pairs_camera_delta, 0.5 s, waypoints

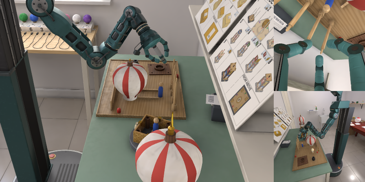R 117 -151 1400, 53 67 52, -21 -49 84, 36, tips 0 -26 152, 23 13 152, -23 13 152. Base. Camera 838, 1 -84 -54

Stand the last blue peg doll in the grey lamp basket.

position x=-2 y=+94 z=+35 rotation rx=-13.6 ry=-10.8 rz=+29.3 grip=-1 thumb thumb_x=+0 thumb_y=+1 thumb_z=+0 index index_x=-1 index_y=-1 index_z=-1 middle middle_x=+1 middle_y=-1 middle_z=-1 | base forward=+0 left=+0 turn_left=+0.0
